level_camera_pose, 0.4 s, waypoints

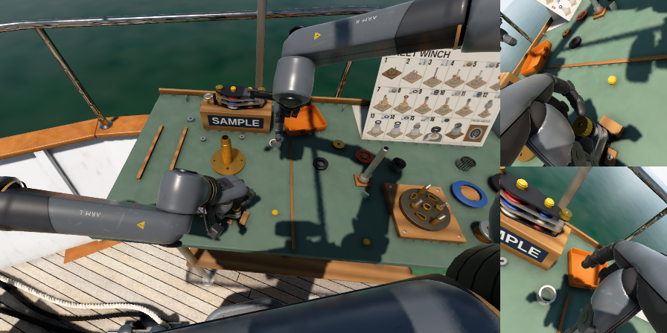R 93 446 482, 0 100 0, 26 0 97, 71, tips 17 -13 122, 29 105 124, 6 44 75, -13 40 67. L -41 548 263, -3 100 0, -73 -2 -68, 15, tips 17 -25 108, 26 -68 109, 6 -44 75, -13 -40 66. Base. Head -10 54. Camera 610, 0 81 59, 100 0 0
R523611371500600500526500597071t500500500i500500500m500500500r500500500 L490637316497600500427498432015t500500500i500500500m500500500r500500500 B500500500 E500500

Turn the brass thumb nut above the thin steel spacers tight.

R524611371m500500501 L490637316497600500500500400013t500499499i500502499
